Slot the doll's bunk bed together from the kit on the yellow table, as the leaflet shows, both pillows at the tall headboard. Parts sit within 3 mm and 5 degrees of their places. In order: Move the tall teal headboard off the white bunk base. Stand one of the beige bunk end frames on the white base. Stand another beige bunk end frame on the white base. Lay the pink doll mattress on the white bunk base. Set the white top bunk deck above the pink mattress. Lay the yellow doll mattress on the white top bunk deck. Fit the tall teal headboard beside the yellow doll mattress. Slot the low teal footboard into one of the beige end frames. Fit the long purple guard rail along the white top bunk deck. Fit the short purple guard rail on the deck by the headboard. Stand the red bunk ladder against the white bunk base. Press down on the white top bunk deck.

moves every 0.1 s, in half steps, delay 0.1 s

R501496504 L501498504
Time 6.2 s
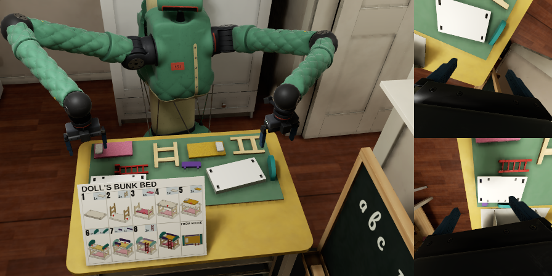C545 R408782508500600500594500533110e329717608 L580773518500600500594500533110e636736631

R501494504 L501494504
R500488502e512488486 L502488502e492498487
R500478502e512478486 L502478502e492488487
R503468504e510468487 L501470504e492478487
R501460504e510462487 L501462504e492472487
R501452504e512456486 L501454504e492466487
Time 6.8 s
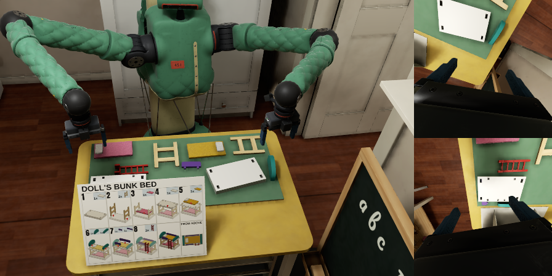C545 R408778508500600500594500533110e329714608 L580770518500600500594500533110e636732631

R501448504e512454486 L501448504e490462487
R502446502e512454486 L503448504e490462487
R502448502e512454486 L502450502e490464487
R501454504e512456486 L500456502e492466485
R501456504e510456487 L500456502e492466487
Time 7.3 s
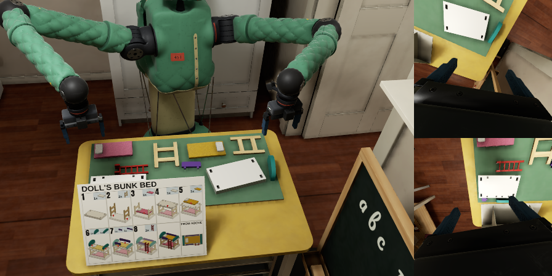C545 R408765508500600500594500533110e329702608 L580757518500600500594500533110e635720631

R500454502e512456486 L501456504e492464487
R500456502e512456486 L501456504e492466487
R501458504e512458484 L503460504e492468487
R503456504e512458484 L502458502e492466487
R503456504e512456484 L500456502e492466487
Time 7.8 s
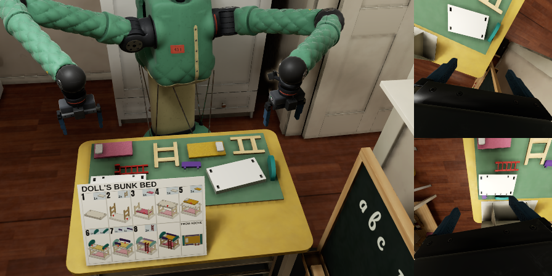C545 R408754508500600500594500533110e329691609 L580746518500600500594500533110e635709631

R501454504e512454486 L501454504e492464485
R501452504e512454486 L503454504e492464487
R501452504e512454484 L503454504e492464487
R501452504e512452484 L501454504e492462485
R501450504e514452484 L501452504e490462485
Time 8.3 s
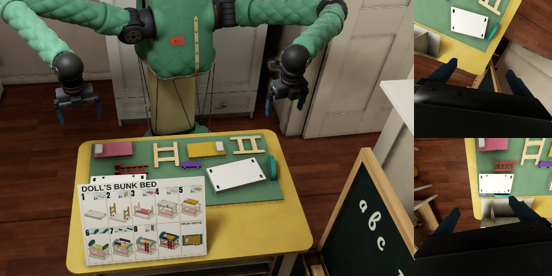C545 R408743508500600500594500533110e329679609 L580734518500600500594500533110e636698631

R502454502e514454484 L501454504e490464485
R502456502e514456484 L503456504e490466485
R501456504e512456484 L502458502e490466485
R501454504e512456486 L502456502e490466485
R501456504e512456484 L501458504e492468485
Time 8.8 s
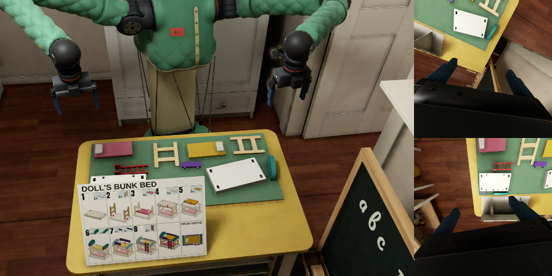C545 R408731508500600500594500533110e329668609 L580723518500600500594500533110e636686631

R501454504e514454484 L501454504e492464485
R501452504e514452484 L501454504e490462485
R503454504e514454484 L501456504e490464485
R503458504e514458482 L503460504e492468485
R501466504e512460482 L503464504e492470485
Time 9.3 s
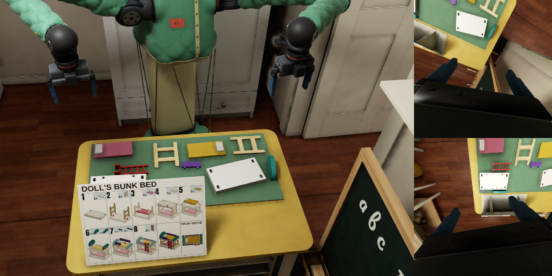C545 R408720508500600500594500533110e329656609 L580711518500600500594500533110e636675631

R501474504e512466482 L503474504e492476485
R501480504e512476484 L501482504e492488485
hold
hold
hold
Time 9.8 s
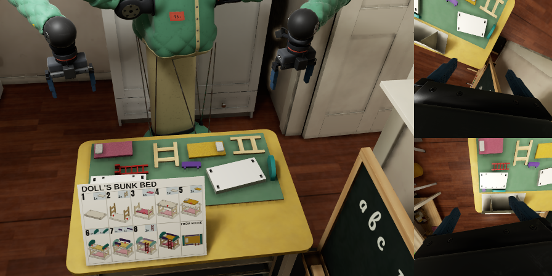C545 R408715508500600500594500533110e329650608 L579706518500600500594500533110e636668631

hold
hold
B500499500
L503496504 B498492497
B494481491
B491471487
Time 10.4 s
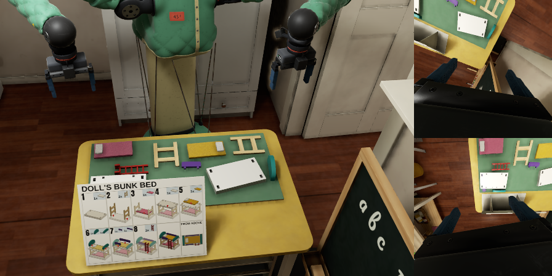C545 R406714508500600500595500533110e327650609 L579706518500600500595500533110e634668630

B488464485
B488462484
B489464484
B492474488
B496486493
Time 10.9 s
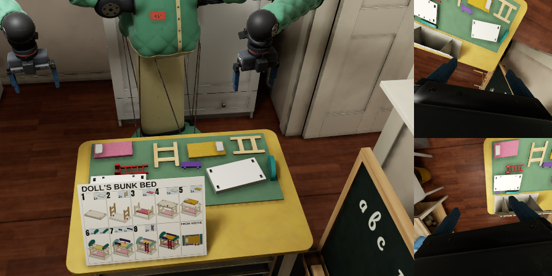C545 R374715512501600500596499527110e303650617 L546705512501600500596499527110e611668622

hold
hold
hold
hold
hold
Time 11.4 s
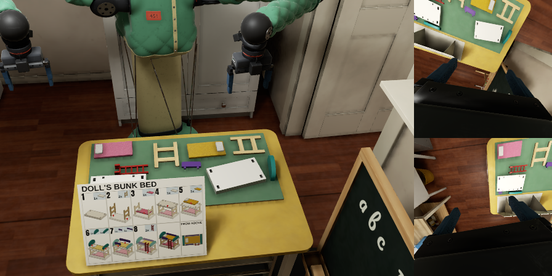C545 R373714513499600500596501526110e299649618 L545707511499600500596501526110e607669621

hold
hold
hold
R508494503 L498514488500494502500
L478530473499486504500
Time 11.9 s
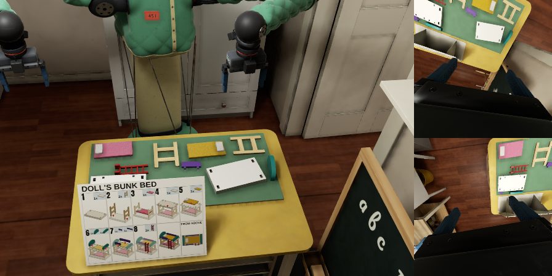C545 R369715513500600500597500526110e298650619 L542706511500600500597500526110e606668620

L460546457499468508500
L455552447500452512500
L457554449502442516500
L464548454504436518500e464534456
L468544460504434518500e464530458
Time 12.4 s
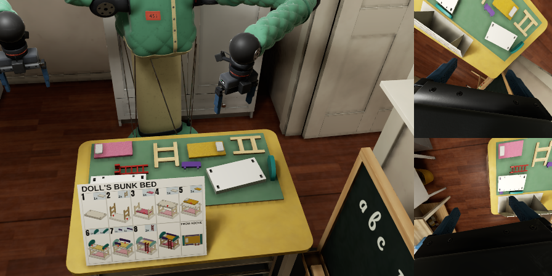C545 R369715513500600500596500526110e298650619 L533718499492600500582507557110e600675611

L471540461506434517500e465532460
L471540461509434519500e462536457
L469540462511434519500
L469540462513436519500
R501498504 L469538462515438518500
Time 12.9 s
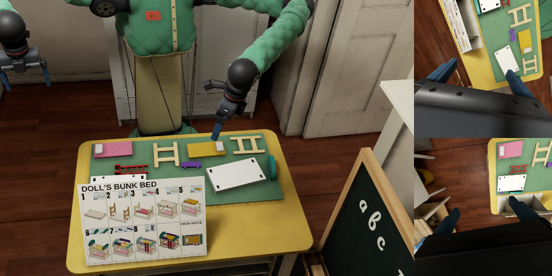C545 R370714513500600500596500526110e298650619 L524730487476597498532510594110e594681603

L471536463517438520500
L473536465521438519500
L471538465523438519500e452538460
L469540462523438519500e451540462
L468538460525440521500e446546459
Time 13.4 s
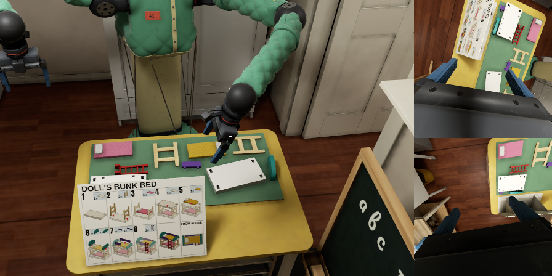C545 R370715513500600500596500526110e298650619 L515742476461592497474492596110e587689596

L468542460527442521500
L464546456529442520500
L464548454529444518500
L461550451529450518500
L461550453524460515500
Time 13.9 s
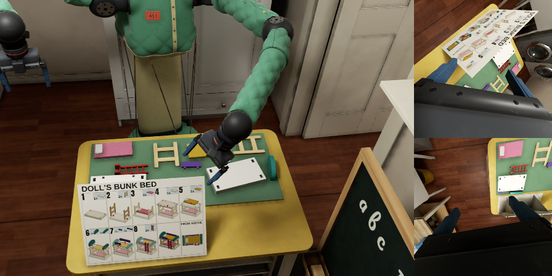C545 R370715513500600500596500526110e298650619 L505754464447585495432461563110e575700588

L469542462515474510500
L478526475507488505500
L491510491
hold
hold
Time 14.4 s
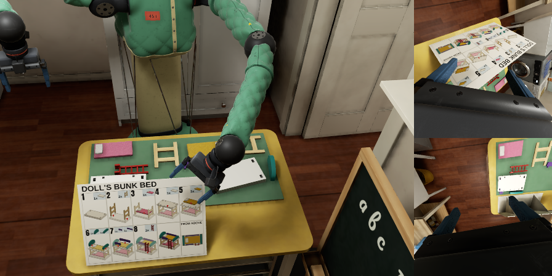C545 R370715513500600500596500526110e298650619 L498764454441581495425448541110e562709581

hold
hold
hold
R486506504493496509500 L510496513500500498460
R473516506486490518500 L521494523498502498460
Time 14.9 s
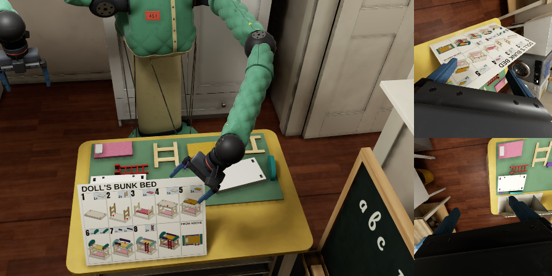C545 R370715513500600500596500526110e298650619 L498764454441581495425448541110e562709581

R456526506477484527500 L535490536494506499460
R442536506470480536500 L542490543492510497460
R430548505465474541500 L551496552489518493472
R424556502463466541500 L554502555485524492500e545498522
R427560500463460537500 L556508557483530490500
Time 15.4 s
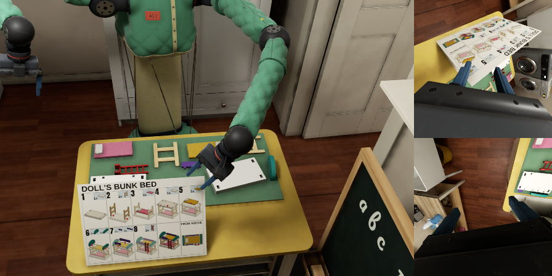C545 R357724513476594476587532538110e292653626 L507763463443582494427454550051e577706588

R437564496464456531500e446576537 L558510557480534488500
R455558498469456524500e459556538 L551512552480534488500
R469556498470454520500e467546539 L551512550483532490500
R484554498472450518500e473538538 L549512548485532490500
R494562499474444516500e478534533 L551516550482536488500
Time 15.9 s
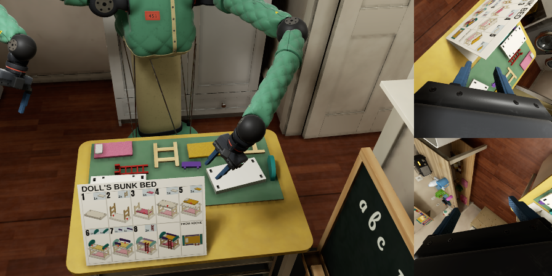C545 R342741512471573438556565551110e279669641 L521767477450586495442471576051e594703598

R504568499474440516500e481532527 L551518552480538488500
R514570500474438516500 L549520552482540488500
R525572503476436515500 L549520550482540488500
R533570504478438517500 L546520546484540488500
R541570505478438519500 L546522546484540488500
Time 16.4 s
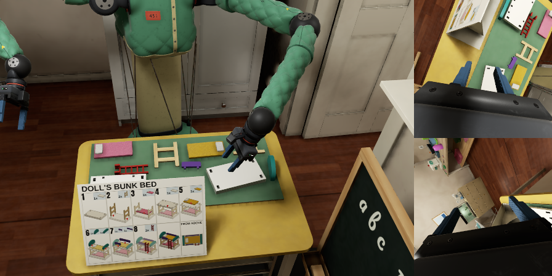C545 R344759511503553416515583553110e274675651 L534772489458591495471491595051e607704608

R547568508478438519500 L544522547484542488500
R550564512481442521500 L544520543486540488500e521508521
R550556514483448520500 L539516539489536489500e516504518
R546550512485452520500 L535514536489532491500e514504514
R538542511486460518500 L530514530493526493500e509512509
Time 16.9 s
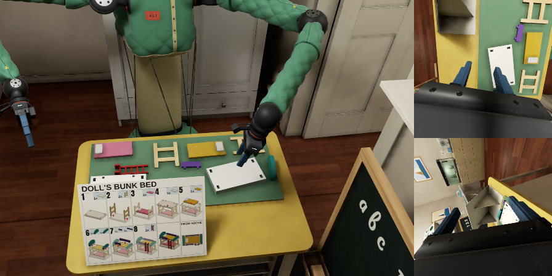C545 R356778513541542419474590534110e269696650 L545778500467594496507506600051e616705617

R532532510490470515500 L523512523495522495500e505512505
R527524508492476513500 L519510520495518495500
R526524511493476511500 L521508519495516495500
R528524510493474511500 L519508522495518495500
R540536515488462520500 L528514531493528493500
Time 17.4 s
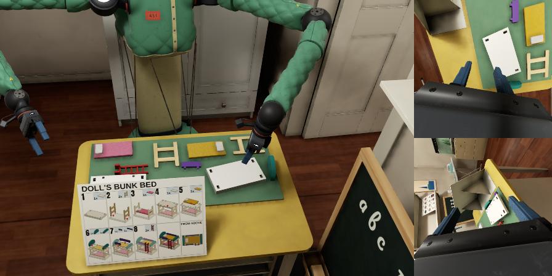C545 R365787514557542430454587515110e268709647 L552782506471596497528511595051e620706622

R553548519486448528500 L537522539491538491500
R561550522484444532500 L544526541490542489500
R559548520486444534500 L542526541492542489500
R557542523487444536500 L542528543492544489500e512508515
R553534523487444538500 L540530543492544489500
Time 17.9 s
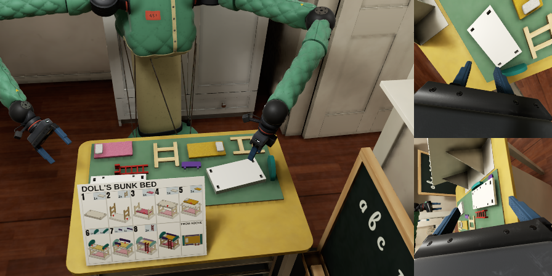C545 R379800519572552454434572479110e271718637 L561788515479598498559514580051e626709629

R550524524489444540500 L540528541492544489500
R545516522491446540500 L540530541494542489500
R539504523493448541500 L542532541496542488500
R535494522494448545500 L540536541496544488500
R527480521494450547500 L539538539497544490500
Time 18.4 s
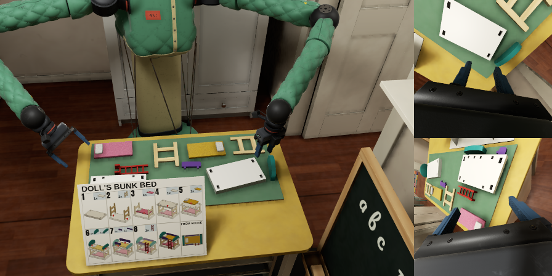C545 R392807524565575484435544438110e276728624 L572797526489599499587510548051e632711638

R521470519494454549500e537520431 L537540539499544490500e505512509
R513452519495456551500 L537542537499540490500
R504434516497460553500 L533544534499536490500
R496426515497468551500 L524544527501528494500
R491426511496476545500 L516540518501520496500
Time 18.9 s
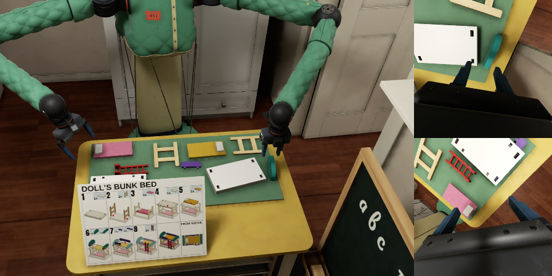C545 R396798528528596500454514412110e284731609 L582809535498600500599502512051e636714644

R489438508497484535500 L510532511
R493454505499492524500 L505522505
R497474504500496512500 L502508502498500500500
R499490506501498504500 L500500502
hold
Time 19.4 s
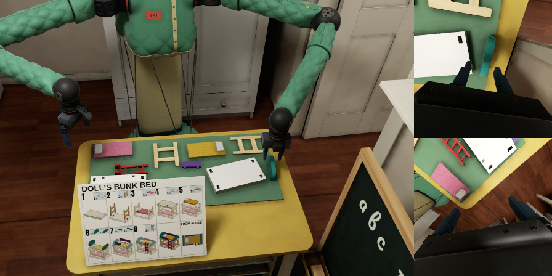C545 R393784529500600500464500407110e288730601 L584817537499600500600501503051e636717645

R503498504
R502498502
hold
hold
hold
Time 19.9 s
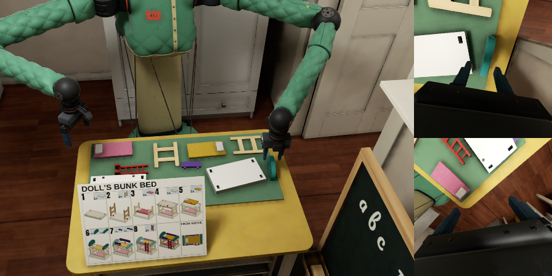C545 R393784529500600500464500407110e289730601 L584817537499600500600501503051e636717645

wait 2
R501494506 L501496504
L499494504
R501494506
R501496504
L502498502
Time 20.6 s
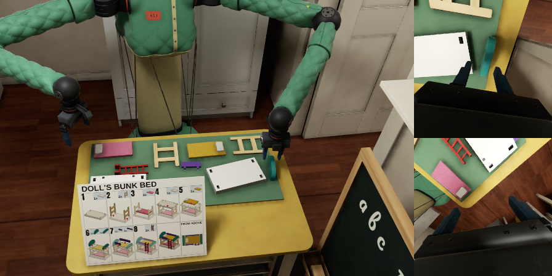C545 R393784530500600500464500407110e288730602 L584817538499600500600501503051e637717645

hold
L506514503500502498500
L515538504
L515550506e489524481
L509550505502500500500e487522478
L503534504
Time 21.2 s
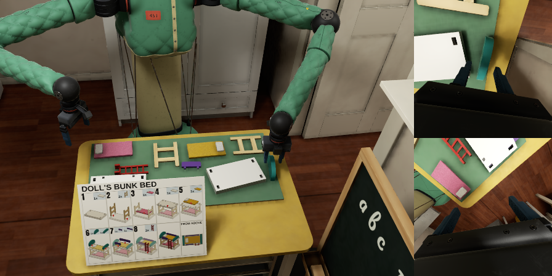C545 R393784530500600500464500407110e288730602 L586824538500600500600500502051e636719644

L501516504500500500500
hold
hold
L500496502500500500460
L500498502500500500460
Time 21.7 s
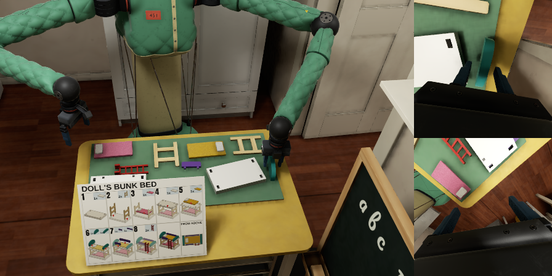C545 R393784530500600500464500407110e288730602 L586828538500600501600500502051e635721643

L500498502500500500460
L501498504500500500472
hold
hold
L502496502
hold
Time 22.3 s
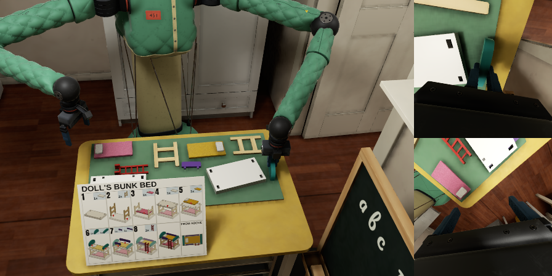C545 R393784530500600500464500407110e288730602 L586828538500600501600500502018e635721643

hold
L500498502
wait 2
L500494502
L500474502
L496452501
L473438492500498500500
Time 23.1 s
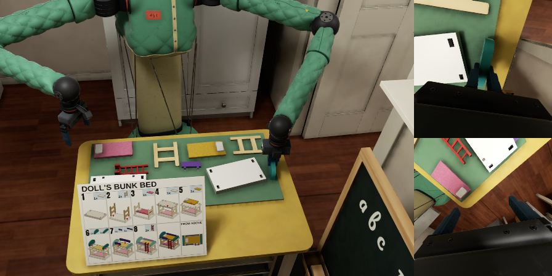C545 R393784530500600500464500407110e288730602 L586825538500600501600500502018e636720643

L441436480500496500500
L411448469500494500500e461482437
L392464462500492500500e449490420
L390478458500492500500e443496417
L388486458498492502500e436502414
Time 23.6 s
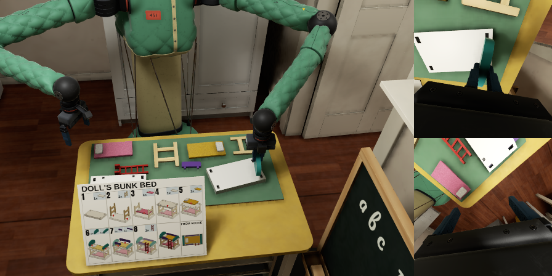C545 R393784530500600500464500407110e288730601 L562812529501600501600499508018e627714629

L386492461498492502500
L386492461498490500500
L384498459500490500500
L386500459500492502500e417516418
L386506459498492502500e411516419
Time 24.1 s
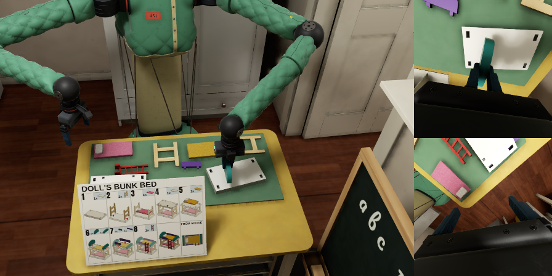C545 R393784530500600500464500407110e288730601 L534812519500600501599500516018e613715613

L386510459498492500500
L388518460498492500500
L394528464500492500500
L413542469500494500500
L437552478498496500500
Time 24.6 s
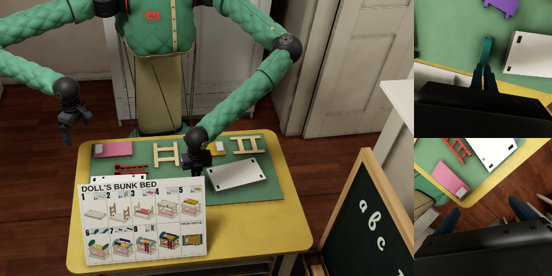C545 R393784530500600500464500407110e288730601 L504818507500600501597500523007e590720595

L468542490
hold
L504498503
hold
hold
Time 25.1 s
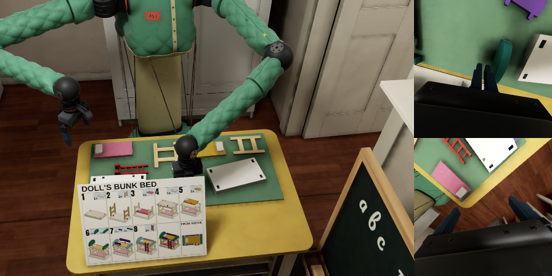C545 R393784530500600500464500407110e289730601 L498825505500600500597500524007e582725590

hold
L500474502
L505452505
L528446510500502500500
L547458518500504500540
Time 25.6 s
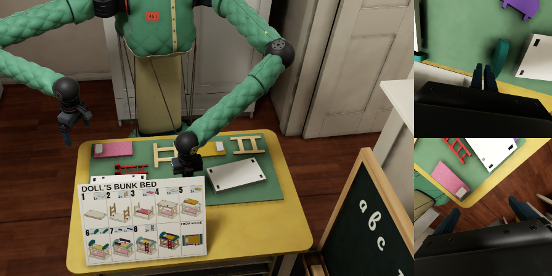C545 R393784530500600500464500407110e288730601 L498819505500600500597500524007e583723591

L543482517500504500540
L530508512500502500540
L513514506500502500523
hold
hold
